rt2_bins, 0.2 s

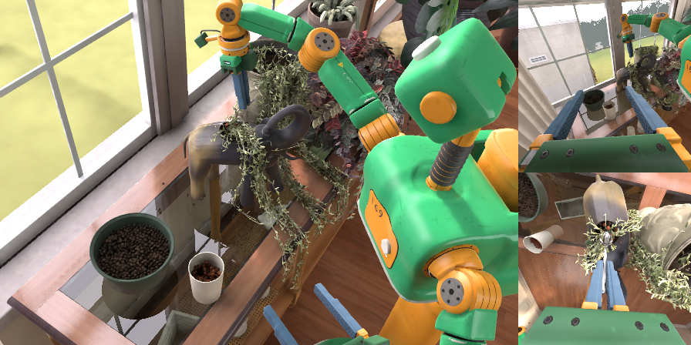R 307 -411 329, -15 13 -98, -65 -76 0, 6. L 344 149 404, 29 -94 -17, -96 -28 -8, 80. Camera 524 484 1089, -20 -65 -73, -97 22 7

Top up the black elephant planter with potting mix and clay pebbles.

0 127 128 125 128 128 121 255 128 128 128 128 128 128 0
